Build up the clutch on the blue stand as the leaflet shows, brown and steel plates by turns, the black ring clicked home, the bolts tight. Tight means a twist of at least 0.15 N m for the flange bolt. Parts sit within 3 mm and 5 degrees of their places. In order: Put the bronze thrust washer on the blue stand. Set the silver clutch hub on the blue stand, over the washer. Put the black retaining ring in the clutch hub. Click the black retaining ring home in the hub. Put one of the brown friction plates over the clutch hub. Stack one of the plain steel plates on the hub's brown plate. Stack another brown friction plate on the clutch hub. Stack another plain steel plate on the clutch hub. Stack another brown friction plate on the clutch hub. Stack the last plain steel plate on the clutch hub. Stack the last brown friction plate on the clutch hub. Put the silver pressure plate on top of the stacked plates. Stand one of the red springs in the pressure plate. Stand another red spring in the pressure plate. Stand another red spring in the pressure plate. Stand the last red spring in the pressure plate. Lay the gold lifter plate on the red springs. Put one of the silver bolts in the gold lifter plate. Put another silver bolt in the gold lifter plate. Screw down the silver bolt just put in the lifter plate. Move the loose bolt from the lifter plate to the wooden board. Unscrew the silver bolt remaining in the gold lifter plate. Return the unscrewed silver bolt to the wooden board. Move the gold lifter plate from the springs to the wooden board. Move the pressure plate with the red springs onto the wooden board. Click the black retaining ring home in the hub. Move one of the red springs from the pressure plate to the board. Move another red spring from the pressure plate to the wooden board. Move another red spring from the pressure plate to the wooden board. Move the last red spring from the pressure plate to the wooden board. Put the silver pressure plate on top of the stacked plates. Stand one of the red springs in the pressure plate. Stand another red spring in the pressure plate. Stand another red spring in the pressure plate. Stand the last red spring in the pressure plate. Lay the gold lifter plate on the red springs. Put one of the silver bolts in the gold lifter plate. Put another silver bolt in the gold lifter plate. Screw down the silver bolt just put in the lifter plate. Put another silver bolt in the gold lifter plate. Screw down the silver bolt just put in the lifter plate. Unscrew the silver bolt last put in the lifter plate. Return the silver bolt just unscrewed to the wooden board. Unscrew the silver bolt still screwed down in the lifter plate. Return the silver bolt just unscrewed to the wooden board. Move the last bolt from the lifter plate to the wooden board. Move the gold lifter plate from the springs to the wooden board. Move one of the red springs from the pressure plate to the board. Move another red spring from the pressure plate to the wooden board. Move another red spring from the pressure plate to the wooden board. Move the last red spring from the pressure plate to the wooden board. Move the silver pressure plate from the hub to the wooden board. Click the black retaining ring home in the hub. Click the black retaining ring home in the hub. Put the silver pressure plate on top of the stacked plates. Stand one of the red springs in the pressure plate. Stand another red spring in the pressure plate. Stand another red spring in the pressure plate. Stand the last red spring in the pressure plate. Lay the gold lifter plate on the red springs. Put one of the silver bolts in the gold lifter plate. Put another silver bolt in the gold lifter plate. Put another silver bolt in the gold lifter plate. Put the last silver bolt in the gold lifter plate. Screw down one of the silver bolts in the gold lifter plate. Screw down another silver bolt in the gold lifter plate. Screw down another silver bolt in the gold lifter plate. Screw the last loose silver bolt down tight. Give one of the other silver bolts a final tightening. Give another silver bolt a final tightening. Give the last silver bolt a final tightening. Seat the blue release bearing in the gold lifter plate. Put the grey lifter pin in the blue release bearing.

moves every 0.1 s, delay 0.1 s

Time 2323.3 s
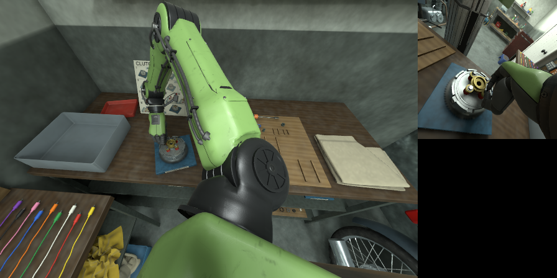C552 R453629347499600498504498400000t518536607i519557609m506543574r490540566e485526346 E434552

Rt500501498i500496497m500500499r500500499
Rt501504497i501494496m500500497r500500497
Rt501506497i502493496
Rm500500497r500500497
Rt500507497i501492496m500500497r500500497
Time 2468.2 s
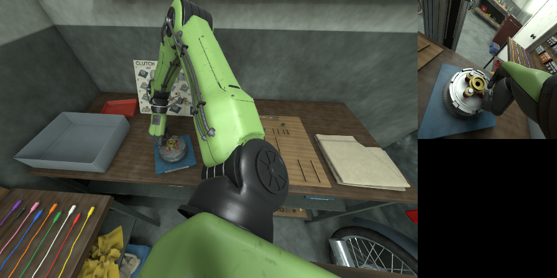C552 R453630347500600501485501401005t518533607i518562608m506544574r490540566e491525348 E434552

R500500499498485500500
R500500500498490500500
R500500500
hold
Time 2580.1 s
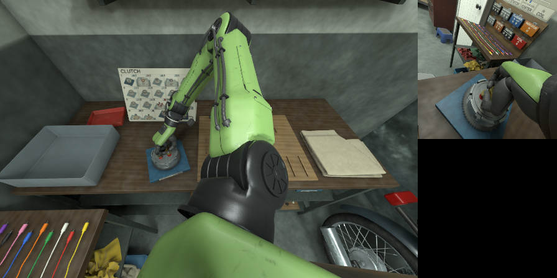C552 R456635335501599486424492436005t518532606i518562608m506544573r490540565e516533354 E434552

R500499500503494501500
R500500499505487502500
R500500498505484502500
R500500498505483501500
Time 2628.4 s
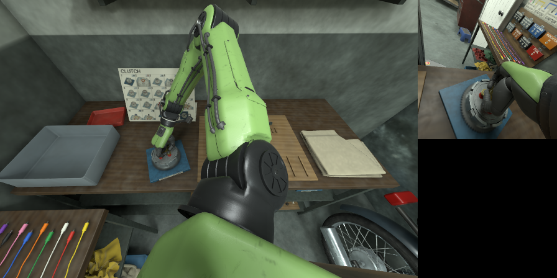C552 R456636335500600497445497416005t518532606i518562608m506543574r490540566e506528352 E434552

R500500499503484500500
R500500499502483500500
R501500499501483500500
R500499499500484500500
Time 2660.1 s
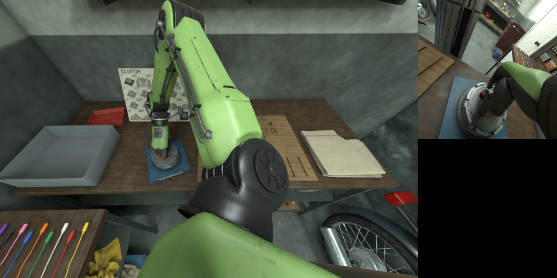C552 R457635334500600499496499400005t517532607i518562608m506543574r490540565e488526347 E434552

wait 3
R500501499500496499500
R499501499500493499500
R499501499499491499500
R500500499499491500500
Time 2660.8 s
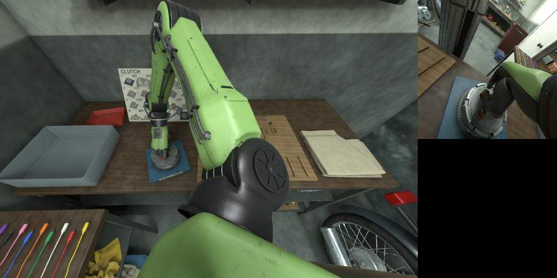C552 R456636334500600499501499400005t517532607i518562608m506543574r490540566e485526346 E434552

R500500500499495500500
R500500500
R500501500500500500500
hold
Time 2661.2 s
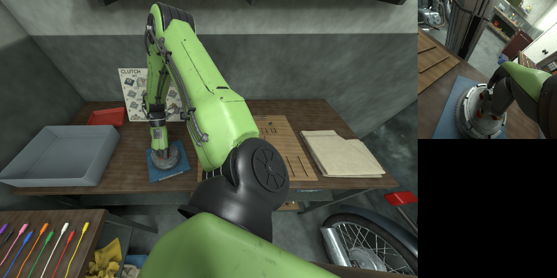C552 R457636334501600498509498400005t517532607i518562608m506543574r490540566e482526345 E434552

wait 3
R500499500t501500500
Rt500504500i500496500
Rt500505500i500495500
hold
Ri501495500
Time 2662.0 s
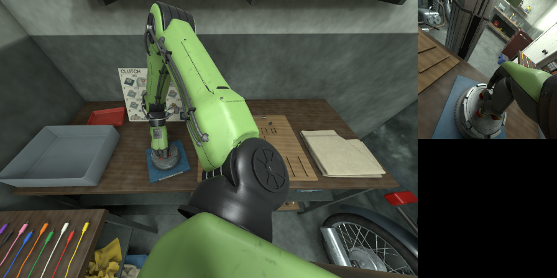C552 R456636334501600498509498400001t518535607i518559608m506543574r490540566e483526345 E434552

Rt500497500i501495500
Rt501500498i501496498
Rt501510493i502490492m500500498r500500498
Rt502519488i503484487m500500497r500500497
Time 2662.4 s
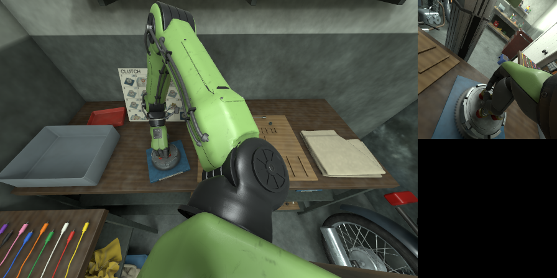C552 R456636334501600498509498400000t518534607i519555609m506544574r490540566e483526345 E434552

Rt503520487i504483487m500500497
Rt502518490i503484489m500500497r500500497
Rt503519488i504482487m500500497r500500497
Rt503521486i505480485m500500497
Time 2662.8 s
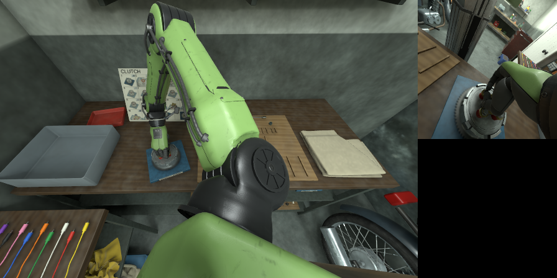C552 R457636334501600498509498400000t518536606i519556608m506544571r490540563e483526345 E434552

Rt503522485i505479484m500500497r500500497
Ri505479484m500500497
Rm500500497r500501497
Rm500500497
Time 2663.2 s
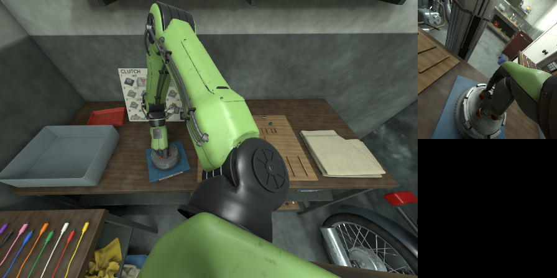C552 R456636334501600498509498400000t518536606i518556608m506544567r490541559e482526345 E434552

hold
Rm500501498r500501498
hold
hold
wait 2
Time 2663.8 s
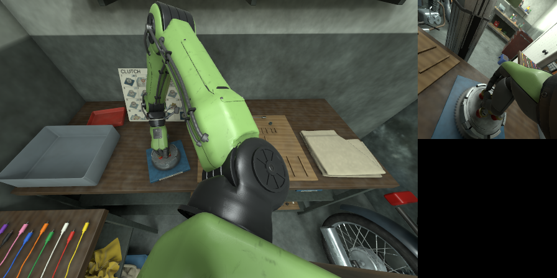C552 R456636334501600498509498400000t518536606i519556608m506545563r490542556e482526345 E434552

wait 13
R500500500500502500500
R500500500501504501500
R500500500501505501500
R500500500501505500500
R500500500501504500500
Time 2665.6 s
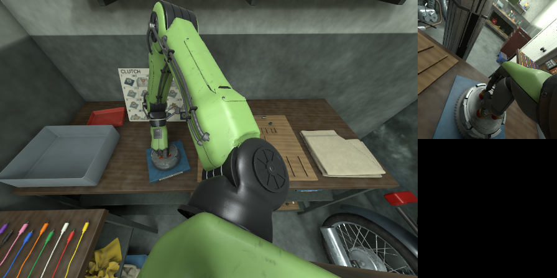C552 R456636334500600499505499400000t517536607i519556609m506545563r490542556e484526346 E434552

R500500500501504500500
R500500501501505500500
R500500500501505500500
hold
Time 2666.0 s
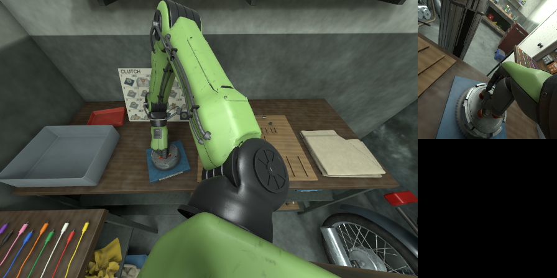C552 R456635334500600500499500400000t517536607i519556609m506545563r490542556e486525346 E434552

hold
hold
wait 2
R500500501500502500500
R500500501500503500500
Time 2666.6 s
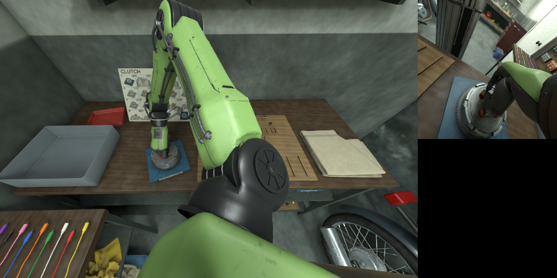C552 R456635334500600500496500400000t517536607i519556609m506545563r490542556e487525346 E434552

R500501500501503500500
R500501500501503500500
R500500501501504500500
R499500501500504500500
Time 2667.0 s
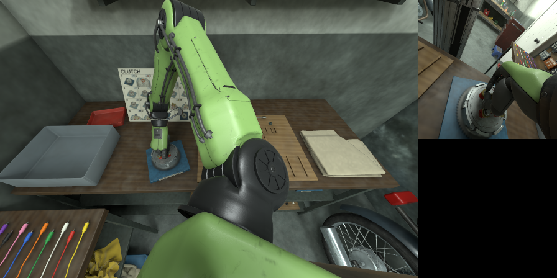C552 R456636334500600501493501400000t516536607i519556609m506545563r490542556e488525347 E434552

hold
hold
hold
R500501500
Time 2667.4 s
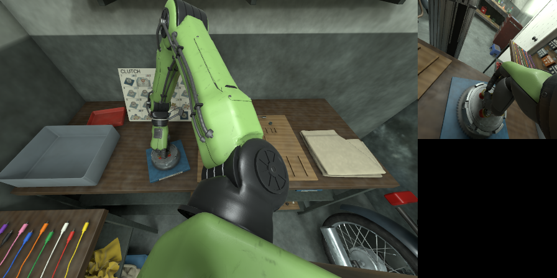C552 R456635334500600501489501401000t516536607i519556609m506545563r490542556e489525347 E434552

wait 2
R499500500
hold
Rt505522485i505479482r499501500
hold
Rt503514492i503486490
R500500500t500503499i500497499r501499500
Rt500499500i500501500
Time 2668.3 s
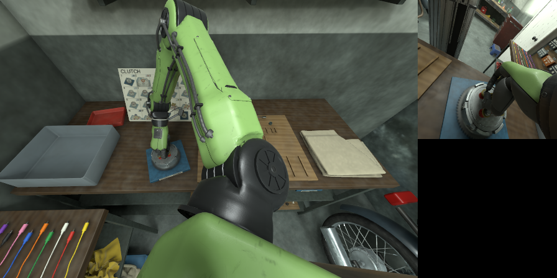C552 R456635334500600501489501401000t517536607i519556609m506545563r489543556e489525347 E434552

Rt500497500i500503500
Rt500496500i500505500
Ri499506500m500500502r500500502
Rt500499500i499503500m500499506r500499505
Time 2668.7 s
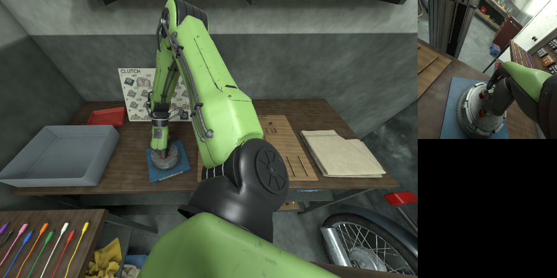C552 R456635334500600501489501401005t517532607i519560609m506545563r490542556e490525347 E434552

Rr500499506
Rt501501499i500500499m500500506r500499506
Rm500500506r500499505
R500500500m500500502
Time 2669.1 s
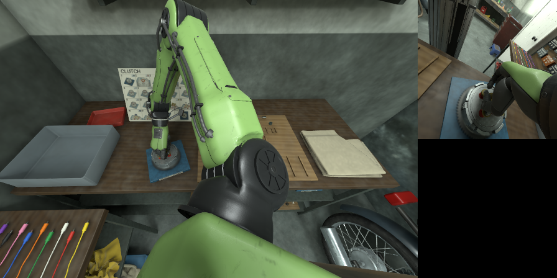C552 R456635334500600501489501401005t517532606i518562608m506544570r490541563e490525347 E434552

Rm500500502r500500502
Rm500500502
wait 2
R500498500r500500501
R500493500e500493500
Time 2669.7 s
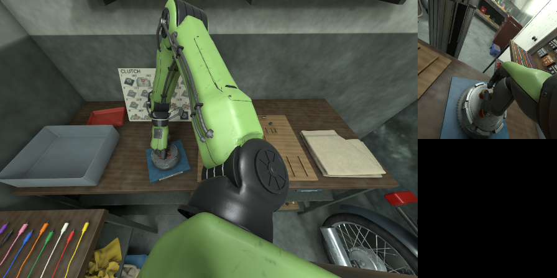C552 R456635334500600501489501401005t518533606i518562608m506543574r490541565e490525347 E434552

R500487500e500487500
R500484499e500484500
R500487499e500487500
hold
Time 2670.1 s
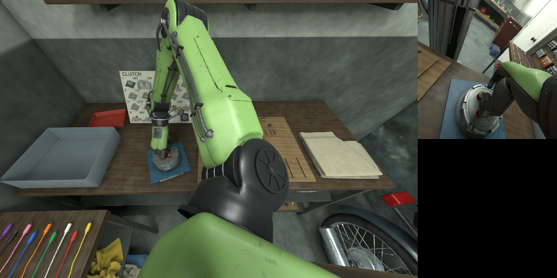C552 R456635334500600501489501401005t518533606i518562608m506543574r490540566e489525347 E434552

hold
hold
hold
hold
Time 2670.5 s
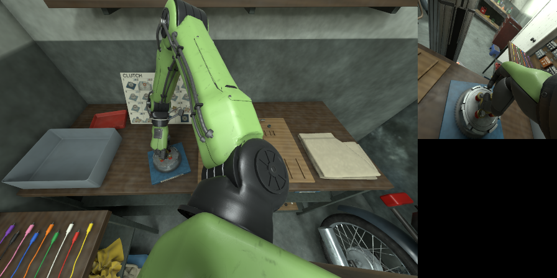C552 R456635334500600501489501401005t518533606i518562608m506543574r490540566e490525347 E434552

R500501500501506500500
R500504500502513500500
R501505500502516501500
R501504501502516501500
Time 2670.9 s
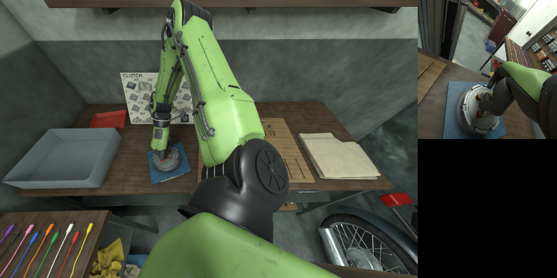C552 R456636334500600503477503403005t518533606i518562608m506543574r490540566e492525348 E434552

R500504500501516501500
R500505500501516501500
R499505500501516500500
R500504500501515500500
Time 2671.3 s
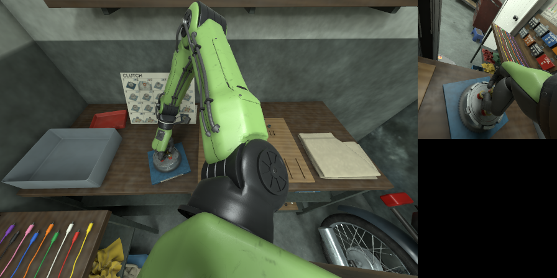C552 R456638335500600504454504411005t518533606i518562608m506543574r490540566e500527351 E434552

R500504500500515501500
R500504500500516501500
R500505501500516501500
R500504500501515500500
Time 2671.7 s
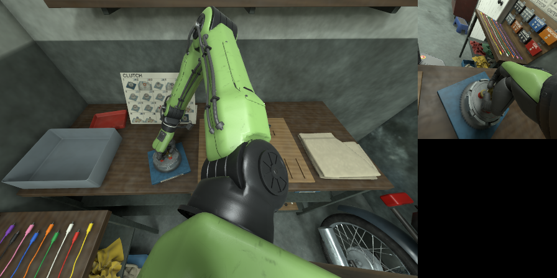C552 R456640335500600505435504424005t518533606i518562608m506543574r490540566e507530353 E434552

R500502500500509500500
hold
hold
R499501500501500500500
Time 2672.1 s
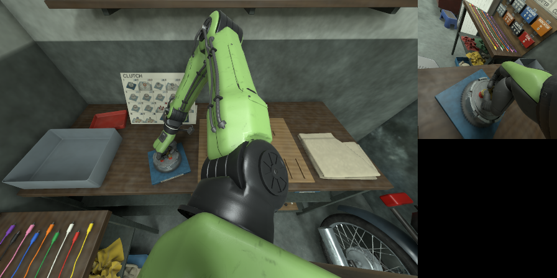C552 R456642335501600505427504432005t518533606i518562608m506543574r490540566e511532353 E434552

R499502500502500500500t500504500i500496500
R499501500i501495500
R499500500501500500500
Rt500500501i501495500
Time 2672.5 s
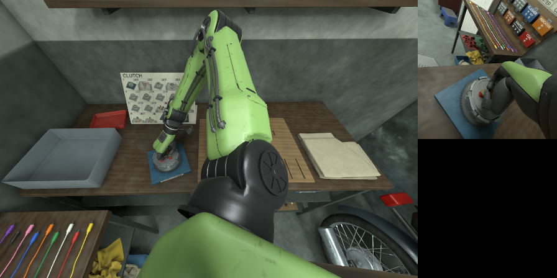C552 R456642335501600506427505432000t518535606i518558608m506543574r490540566e510531353 E434552

Rt500497500i500495500
Ri500495500
Rt500503498i500497498m500500499r500500499
Rt500504498m500500498r500500498
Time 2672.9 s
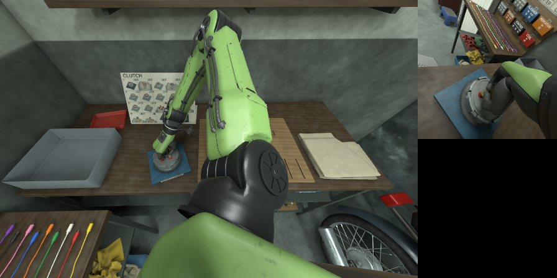C552 R456642335501600507427505432000t518533606i519554608m506544574r490540566e510531353 E434552

Rt501506498i501497497
Ri501495497m500500498r500500498
Rm500500498r500500498
Rt500506498i501494497m500500498
Rt500507497i501493496r499500498
hold
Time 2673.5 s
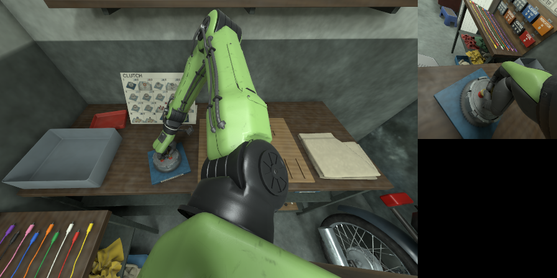C552 R456642335501600507427505432000t518535606i519555608m507544570r490541563e510531353 E434552

Rt501508496i502492495m500500499
hold
Rt501510496i502491495m500500498r500501499
hold
Rt500511495i501490494
hold
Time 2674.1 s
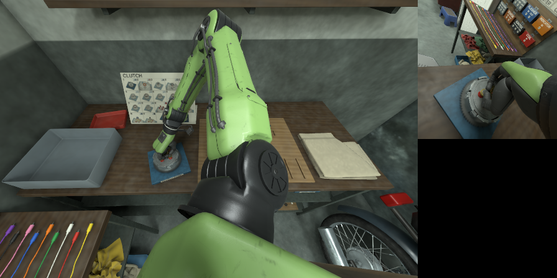C552 R456642335501600507426505432000t518535606i520555608m507544568r490541561e510531353 E434552

Rt500512494i501488493m500500499r500500499
hold
Rt501513493i501487492
Rt502514492m500500499r500500499
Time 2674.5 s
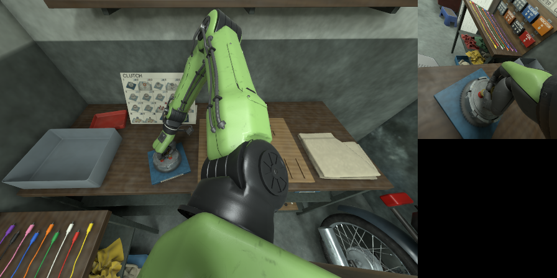C552 R456642335501600507426505432000t517535607i519555608m507544567r490542560e510531353 E434552

hold
Rt502515491i503486491
hold
Rt502517490i503485490m500501499r500501499
hold
Rt503518489i504484489
hold
Rt503519488i504483488m500500499r500500499
hold
Rt503520487i504482487
hold
Rt503521486i504481486m500500499r500500499
R500501500499502500500
R501501501499504500500t503522485i504480485m500500499
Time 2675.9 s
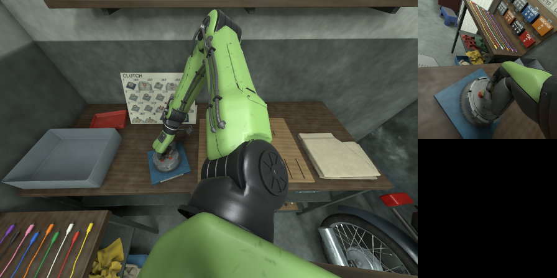C552 R456642335501600507427505432000t517535607i519555608m507545565r490542557e510531353 E434552

R501501501499504500500
R501500500499504501500t504523484i505479484m500500499r500501499
R500500500499504501500
R500501501498505500500
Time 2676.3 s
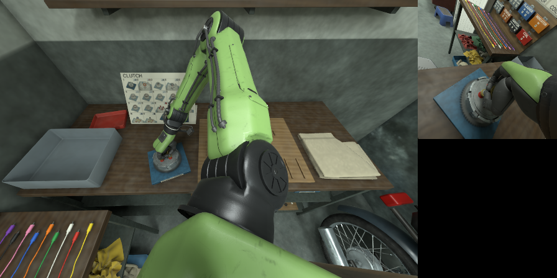C552 R456642335500600505423504436000t517535607i519555609m507545564r490543556e512532354 E434552

R500501501498505500500
R500501501499504500500
R500501501499504500500
R500501501499504500500
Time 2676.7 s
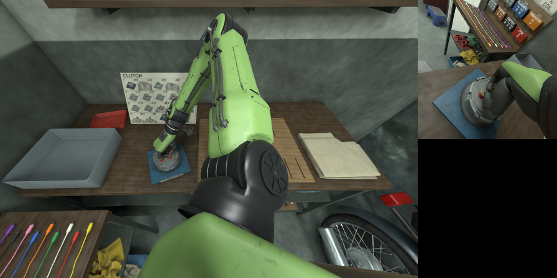C552 R456641335500600503419502441000t516536607i519555609m507545563r490543556e514533354 E434552

hold
hold
R500501501500501500500
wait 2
R500501501499502500500
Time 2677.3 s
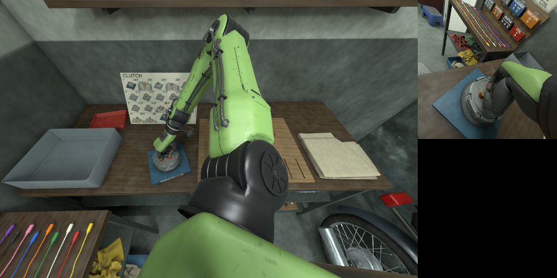C552 R456641335500600502417501444000t516535607i519555609m507545563r490543556e515533354 E434552

R501500501499503500500
R501500501499504501500
R500501501499504501500
R500501501498504500500
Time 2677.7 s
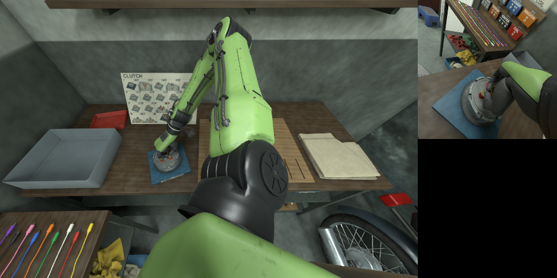C552 R456642335500600500415500447000t516536607i519555609m507545563r490543556e517534354 E434552

hold
R500501501499502500500
hold
hold
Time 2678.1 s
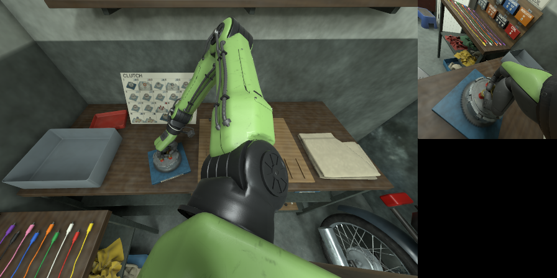C552 R456642335500600498414499450000t516536607i519555609m507545563r490543556e518535355 E434552

hold
hold
R500500500500500500500
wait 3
Rt504515491i503486491
Rt501503499i501497499
Rt500499500i500501500
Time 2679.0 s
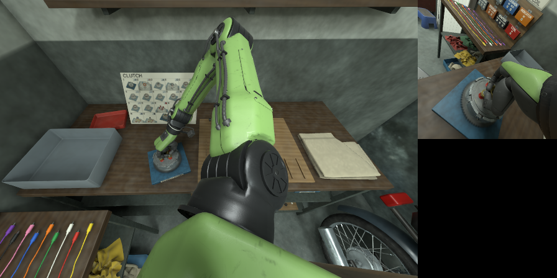C552 R456641335500600498414499449000t516536607i519555609m507545563r490543556e518535354 E434552

Rt500497500i500503500
Rt500496500i499504500
Rt500495500i499507500m500500502r500499502
R500500500t501499500i499506499m500499506r500499505
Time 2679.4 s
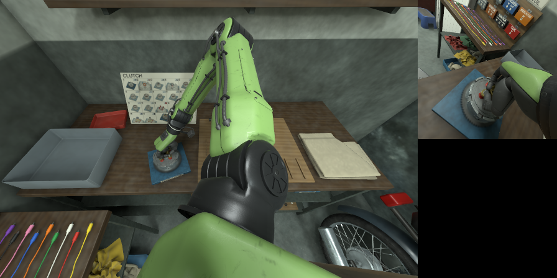C552 R456642335500600498414499450004t516533607i518558609m507545563r490543556e518535354 E434552

Rr500499505
Rm499500506r500499505
Rt501501500m499500505r500499505
Rm500500505r500499504
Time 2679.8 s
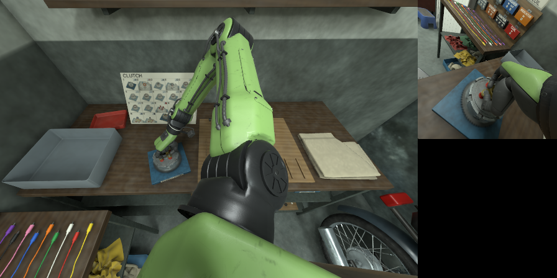C552 R456642335500600498414499450006t517532607i518563607m506544570r490542562e518535354 E434552

Rm500500502r500499503
Ri499500500m500500502
hold
Ri500499500
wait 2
R500498500500496500500
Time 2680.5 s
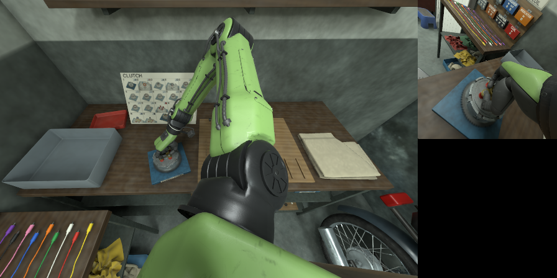C552 R456642335500600498414499450005t517533607i518562607m506543574r490540566e518535354 E434552

R500496500499492500500i500499501
R500493500497492499500i500499500
R499489500494493499500t500499500i500499500
R494485503496491500500i500500499
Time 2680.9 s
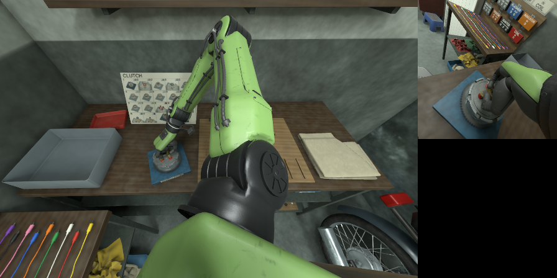C552 R456640335500600496418498442005t517533607i518562608m506543574r490540566e516534354 E434552

R490482504500489501500
R489482504503488501500
R490484504503489500500
R491486503503491500500
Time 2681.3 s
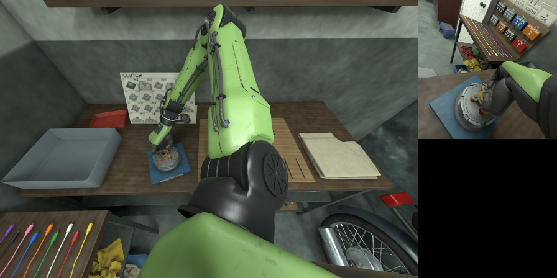C552 R453633336500600495428496431006t517532607i518562607m506543574r490540566e511528352 E434552

R491486504503491501500
R491485504503490501500
R491485503503490500500
R491486503503491500500
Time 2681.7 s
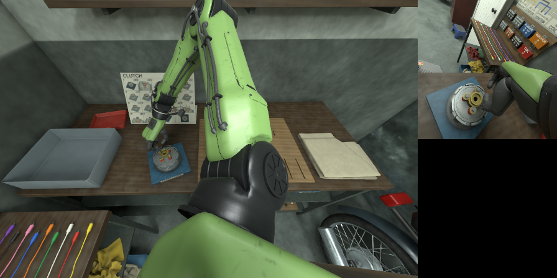C552 R449626338500600499439500421006t517532607i518562607m506543574r490540566e505522350 E434552

R491486503504491500500
R490484504504489500500
R490482504504488500500
R493488503503492500500
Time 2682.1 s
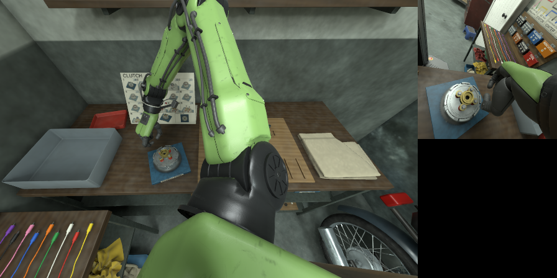C552 R445620340500600505452504413006t517532607i518562607m506543574r490540566e499517346 E434552

R497496501
hold
hold
hold
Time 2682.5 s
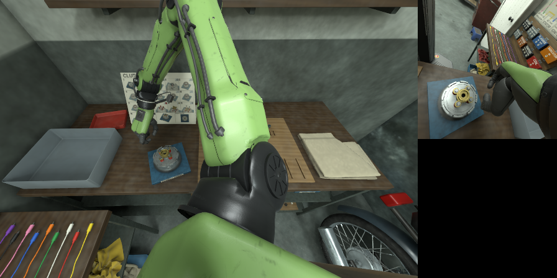C552 R443617341499600508458507409006t517532607i518562607m506543574r490540566e496514345 E434552

hold
R500505499e500505500
R500512499e500512500
R500520500e500519500
